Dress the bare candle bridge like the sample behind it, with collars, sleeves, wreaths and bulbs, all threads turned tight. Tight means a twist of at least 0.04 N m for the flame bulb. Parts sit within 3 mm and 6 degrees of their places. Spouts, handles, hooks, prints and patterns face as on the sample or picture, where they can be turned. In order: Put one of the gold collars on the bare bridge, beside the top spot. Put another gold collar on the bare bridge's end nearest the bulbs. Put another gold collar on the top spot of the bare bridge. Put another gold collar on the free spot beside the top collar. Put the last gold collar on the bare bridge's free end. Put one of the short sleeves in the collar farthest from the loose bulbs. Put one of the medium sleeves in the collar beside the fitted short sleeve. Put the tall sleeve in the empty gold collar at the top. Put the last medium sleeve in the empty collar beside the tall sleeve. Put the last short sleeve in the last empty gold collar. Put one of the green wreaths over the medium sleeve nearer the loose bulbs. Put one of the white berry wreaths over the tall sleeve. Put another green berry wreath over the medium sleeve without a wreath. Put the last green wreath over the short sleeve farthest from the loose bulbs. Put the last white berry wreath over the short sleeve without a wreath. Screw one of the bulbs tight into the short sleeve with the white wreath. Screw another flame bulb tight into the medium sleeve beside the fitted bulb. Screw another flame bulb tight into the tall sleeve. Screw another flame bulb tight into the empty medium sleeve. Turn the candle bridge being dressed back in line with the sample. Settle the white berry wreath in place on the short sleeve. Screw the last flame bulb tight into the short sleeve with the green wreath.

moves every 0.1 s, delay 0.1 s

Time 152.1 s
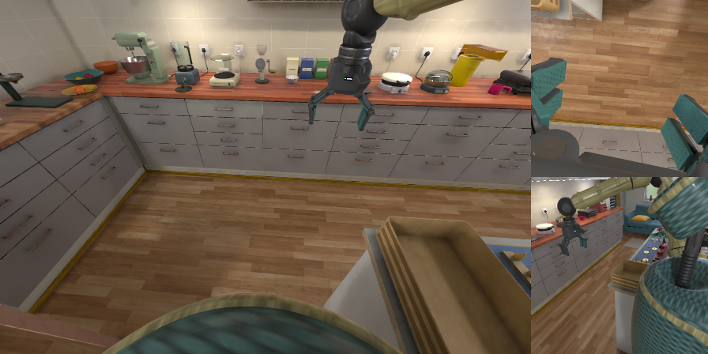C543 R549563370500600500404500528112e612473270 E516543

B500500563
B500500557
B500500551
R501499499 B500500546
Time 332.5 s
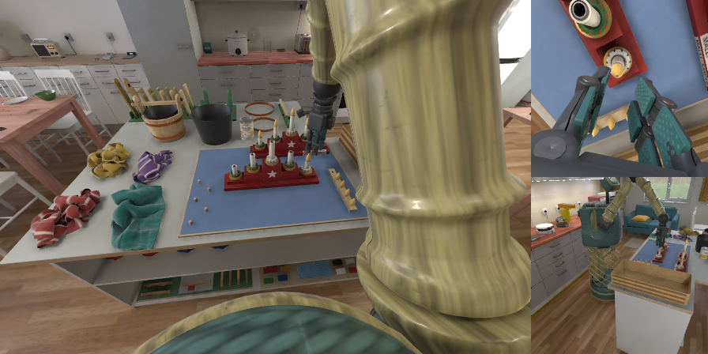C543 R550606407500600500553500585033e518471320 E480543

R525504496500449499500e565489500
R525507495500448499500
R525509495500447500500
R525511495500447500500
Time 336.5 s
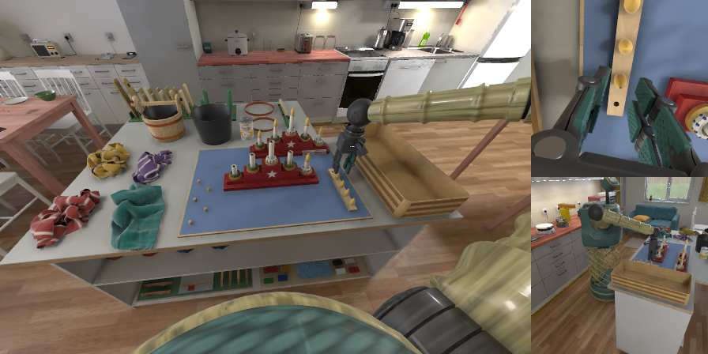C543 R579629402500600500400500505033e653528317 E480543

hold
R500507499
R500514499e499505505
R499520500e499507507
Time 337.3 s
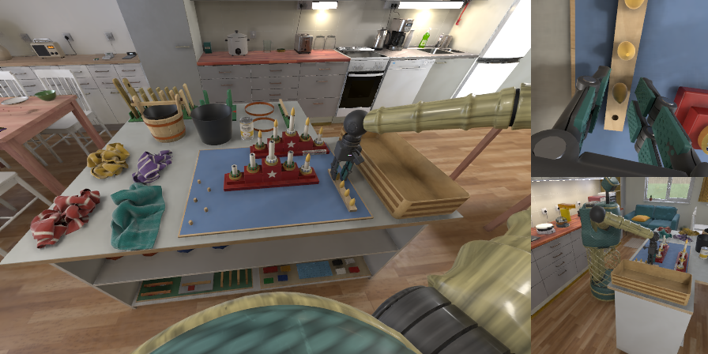C543 R579638401500600500400500504033e653530320 E480543

Re500501501
hold
hold
R500500499500500499479
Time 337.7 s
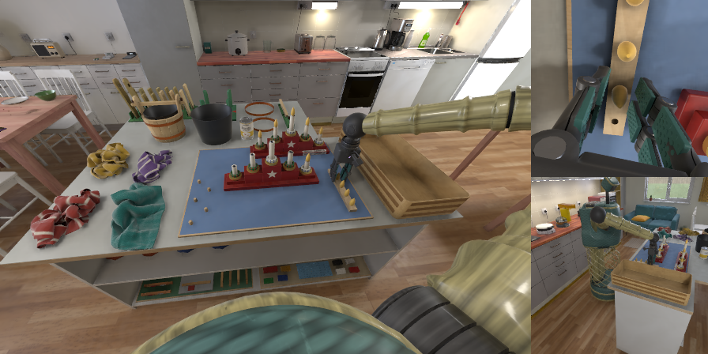C543 R579640402500600500400500505033e653531321 E480543

hold
hold
hold
R499498500
R499491500500500500496
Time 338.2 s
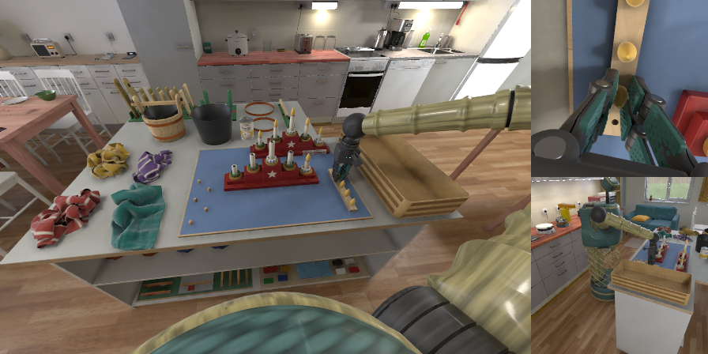C543 R579640401501600500400501505015e653531321 E480543

R499482499500499500505e503497493
R497470499500494500500e503495491
R493461500500486500500e501491491
R486460501500474500500e498491496
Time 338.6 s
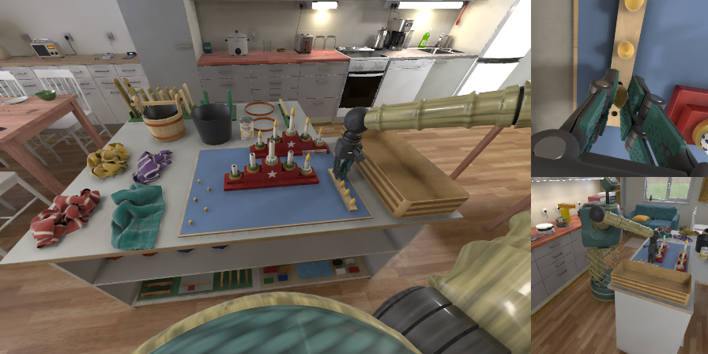C543 R579633401500600500400500501014e653529319 E480543

R480465500500463499500e495493502
R476470501500455499500e493495507
R475475501499452500500e492496510
R475479501499450500500e491497511
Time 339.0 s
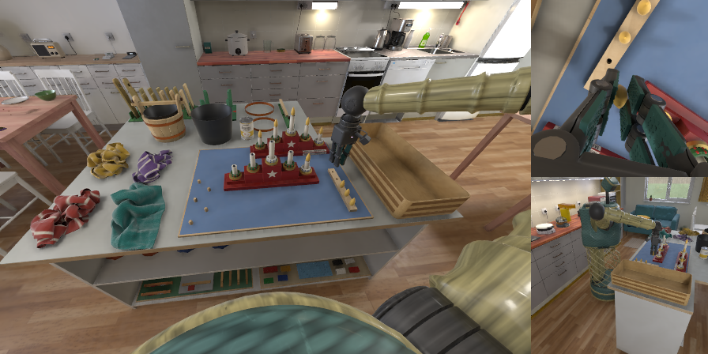C543 R571617402501600501412501452014e652526319 E480543

R474481501500449500500e490497512
R474483501500449500500e490497512
R474483501500449500500e489497513
R474484501500449500500e489497512
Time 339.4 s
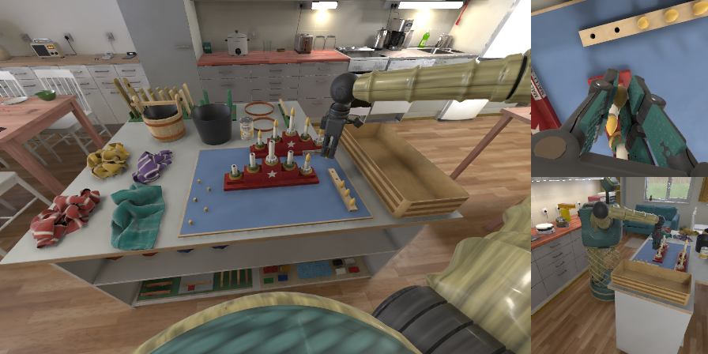C543 R561609402501600500469500405014e647524324 E480543

R474484501500448500500e488496513
R474483501500449500500e487496513
R474483501500449500500e487496513
R474484501500449500500e487497513
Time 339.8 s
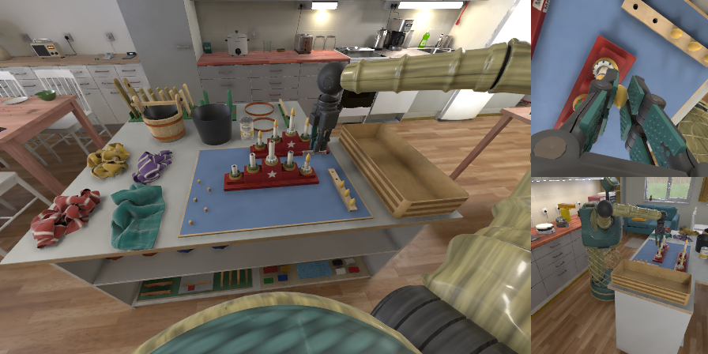C543 R550602403501600500543500410014e642522330 E480543

R474484501499449500500e486497513
R474485501499448500500e486497513
R474486501500448500500e486498513
R475488501500449500500e486499513
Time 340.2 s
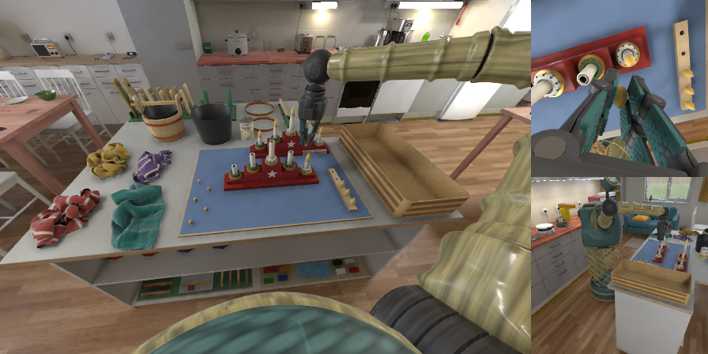C543 R539595404501600500594499465014e635520336 E480543

R475492501500451500500e486501514
R477500501500455500500
R481508501500462500500
R488513500500476501500
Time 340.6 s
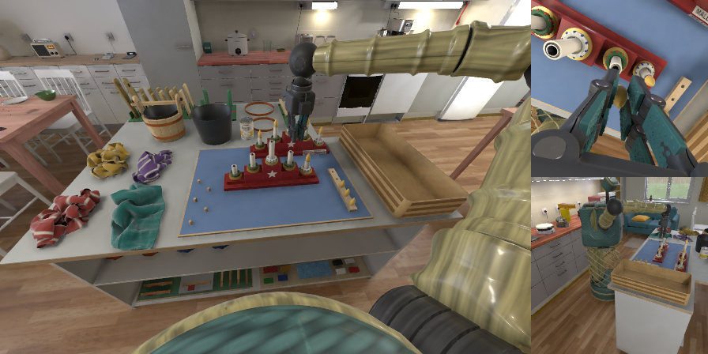C543 R528592404501600500593499535014e629520342 E480543

R494514500500488501500
R498509500
R499502500500499500500
hold
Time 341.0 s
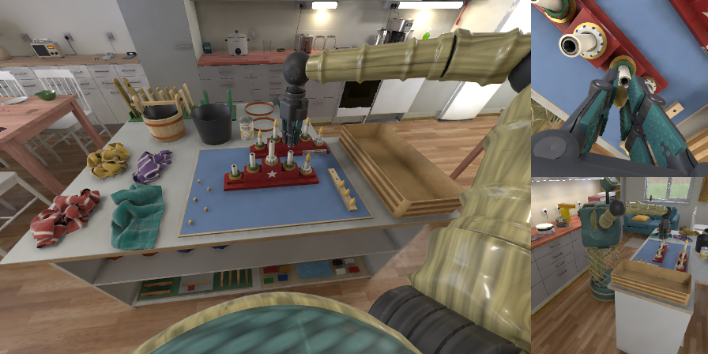C543 R525597405500600500582500557014e627522344 E480543

R500499499
hold
hold
R501505501500494500500
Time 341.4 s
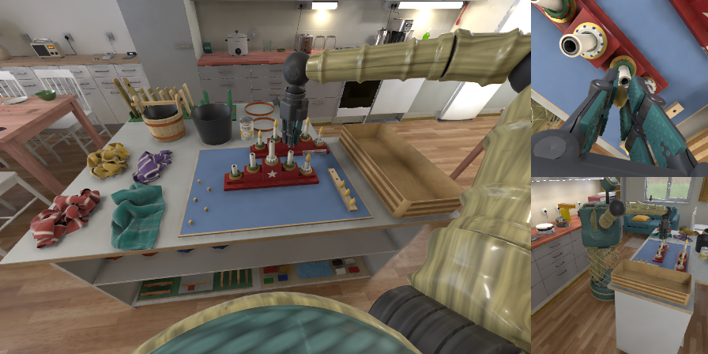C543 R525597405500600500582500557014e627522344 E480543

R502511502500488500500
R503514502500486500500
R503514502500486500500
R502511501500489500500e503510503
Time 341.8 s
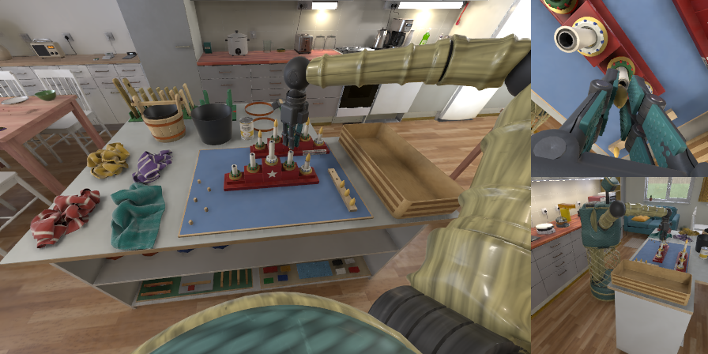C543 R526601405500600500574500568014e628524345 E480543

R500507500500492500500
R499506499500493500500
R499505499500494500500
R499503499
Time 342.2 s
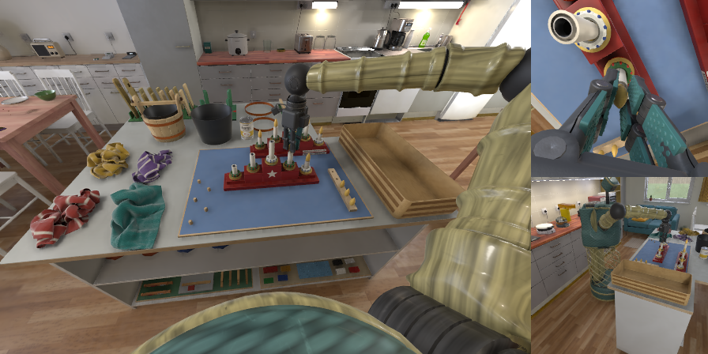C543 R527605406500600500563500577014e629527346 E480543

hold
hold
R500502499500514500500
R500501499500530500500
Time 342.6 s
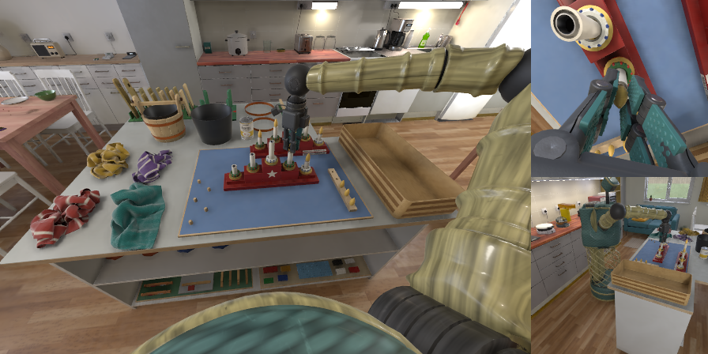C543 R527605406500600500561500579014e629527346 E480543

R499501499500543500500e496491498
R499501499500550500500
R499501499500552500500e495489498
R499501499500552500500
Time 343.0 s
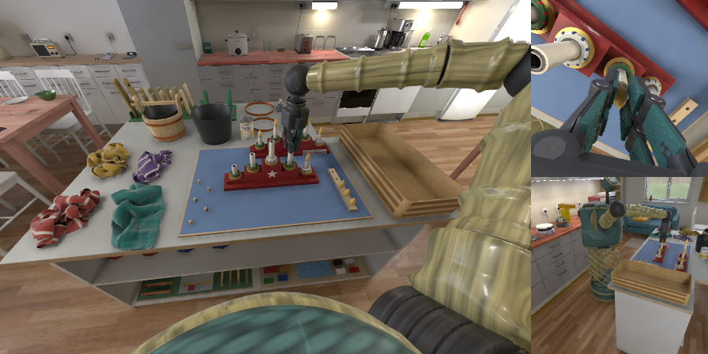C543 R526605406500600500594500533014e627523345 E480543

R499501499500552500500
R499501499500554500500e492485496
R499501499500555500500
R500501499500555500500e491485496
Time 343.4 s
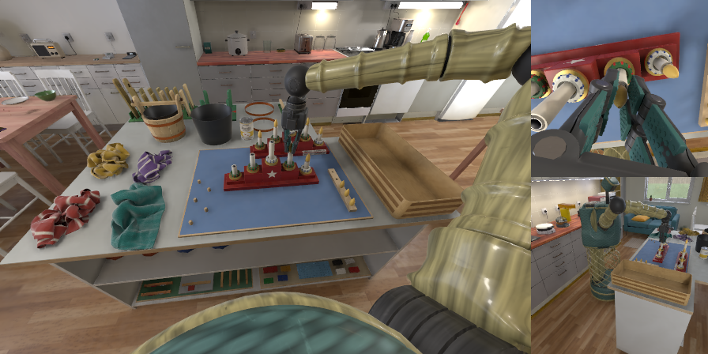C543 R527605406500600500590500457014e625518344 E480543

R500501499500555500500
R500501499500555500500
R499501499500555500500e486479494
R499501499500555500500
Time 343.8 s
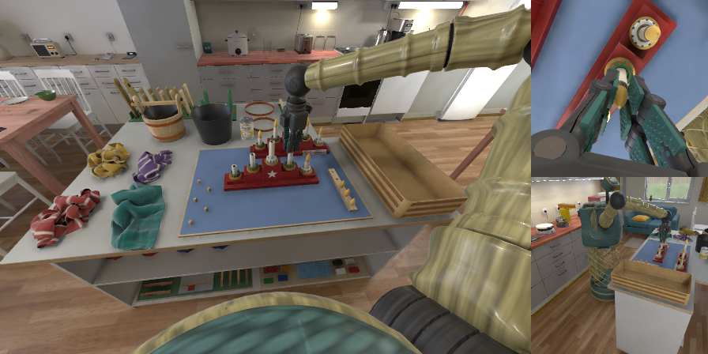C543 R527605406500600500532500405014e620510341 E480543

R500501499500555501500e484479493
R500501499500555500500
R500501499500556500500e479475492
R500501499500558500500
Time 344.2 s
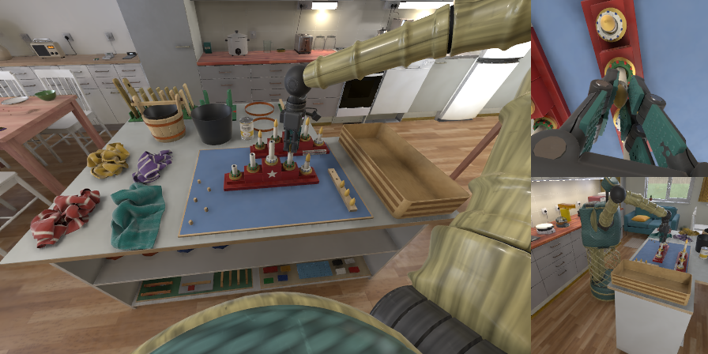C543 R526605406500600500453500412014e613500338 E480543

R500501499500559500500e473473490
R499501499500560500500
R499501499500560500500e465471488
R500501499500560500500
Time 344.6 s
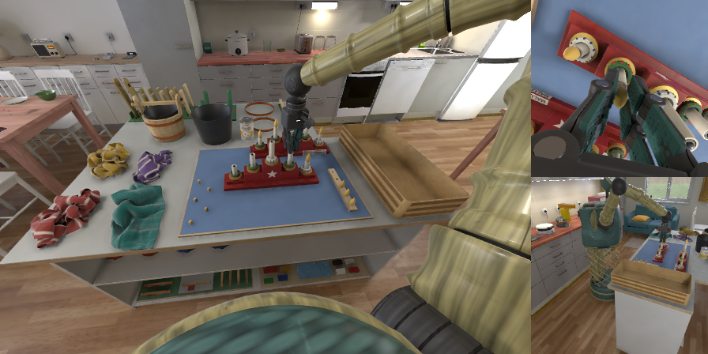C543 R526605406500600500402500479014e602488334 E480543

R500501499500560500500e457472487
R500501499500561500500
R499501499500560500500e451476487
R499501499500560500500
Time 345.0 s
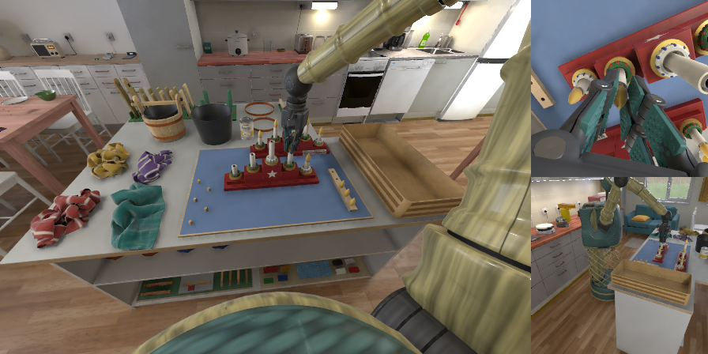C543 R527605406500600500423500564014e584476328 E480543

R499501499500560500500e448481488
R499501499500555499500
R500501499500545499500e458490491
R500501499500530500500
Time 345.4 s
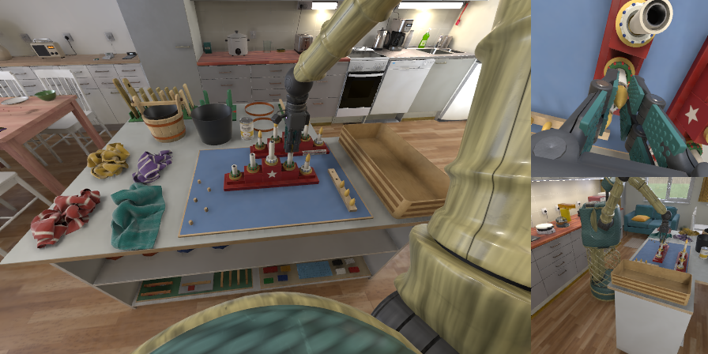C543 R527605406500600500498500600014e563469323 E480543

R500501499500514500500
hold
hold
R499501500500499500513
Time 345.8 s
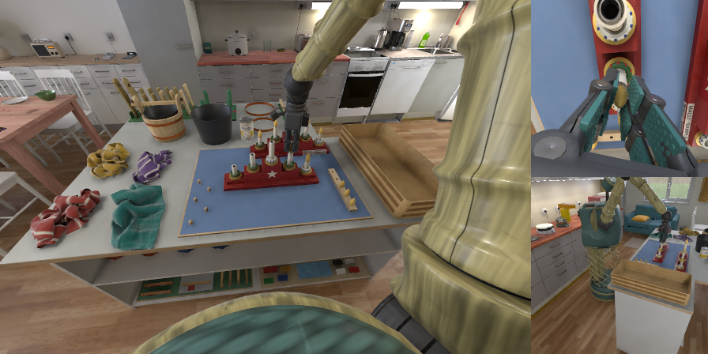C543 R527605406500600500526500597014e556467321 E480543

hold
hold
hold
R500499499500497500500
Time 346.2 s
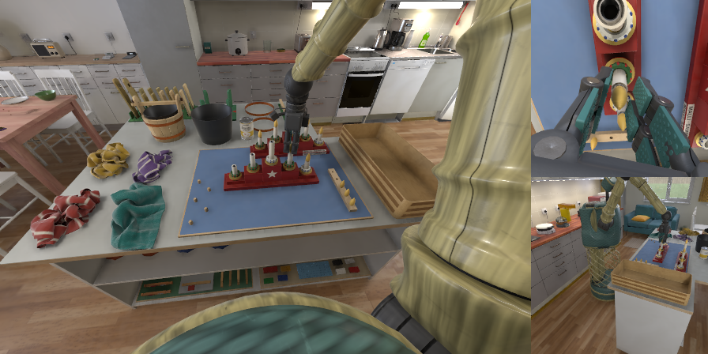C543 R527606406500600500526500597027e556467321 E480543

R500499499500485500500
R500500500500470500500e527505506
R500500500500455500500
R500500500500445500500e549515511
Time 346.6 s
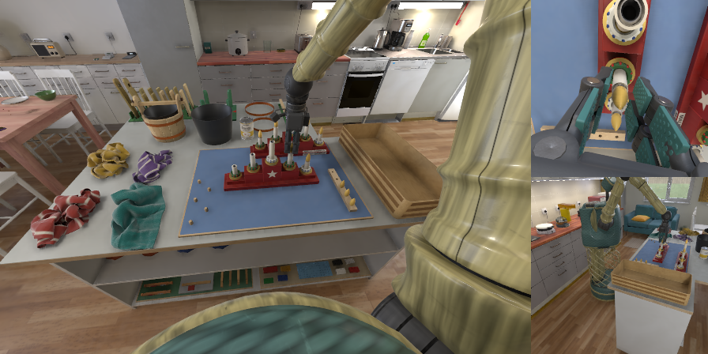C543 R527606406500600500503500600027e562468323 E480543

R500500500500441500500e553520513
R500500500500440500500e552522513
R500500500500440500500e549524513
R499500499500440500500e546527514
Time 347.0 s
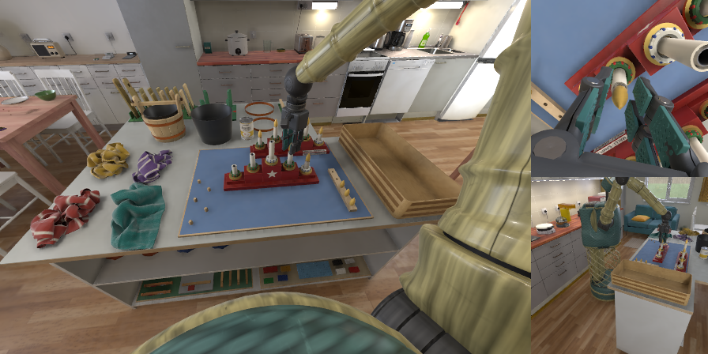C543 R527606406500600500427500568027e583476328 E480543

R499500499500440500500
R500500500500441500500e539530513
R500500500500440500500
R500500500500441500500e532531512
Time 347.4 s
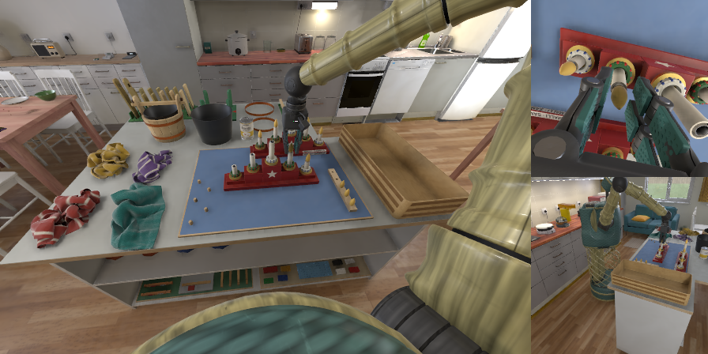C543 R527606406500600500401500486027e601488333 E480543

R499500499500441500500
R499500499500443500500e524528510
R499500499500444499500
R499500500500445500500e518525509
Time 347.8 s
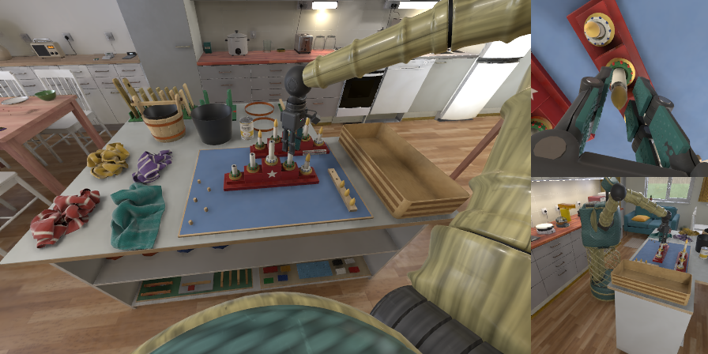C543 R527606406500600500447500415027e613500338 E480543

R499499500500446500500
R500500500500446500500e516523507
R500500499500446500500
R499500499500446500500e512520506
